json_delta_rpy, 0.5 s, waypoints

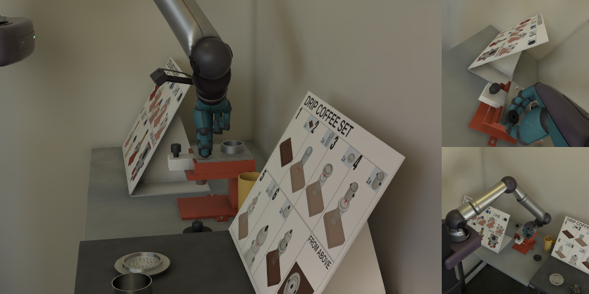R 538 -147 112, 0 0 -100, 5 100 0, 20, tips 15 29 124, 24 63 125, 5 63 125, -10 40 62, -21 39 56. Base. Camera 476 -1520 509, 7 96 -28, 100 -7 -1

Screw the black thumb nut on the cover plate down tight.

{"arm": {"position": {"x": 1.1, "y": 0.4, "z": 0.7}, "rotation": {"roll": 0.2, "pitch": 0.1, "yaw": -70.8}, "grip": 0.06, "thumb": {"thumb_x": 0.4, "thumb_y": 5.6, "thumb_z": -1.5}, "index": {"index_x": -0.6, "index_y": -2.7, "index_z": -0.9}, "middle": {"middle_x": 1.2, "middle_y": -1.1, "middle_z": 0.2}, "ring": {"ring_x": -0.9, "ring_y": 0.9, "ring_z": -4.6}, "little": {"little_x": -0.3, "little_y": 1.3, "little_z": -4.1}}, "base": {"forward": 0.2, "left": 0.0, "turn_left": 0.0}}
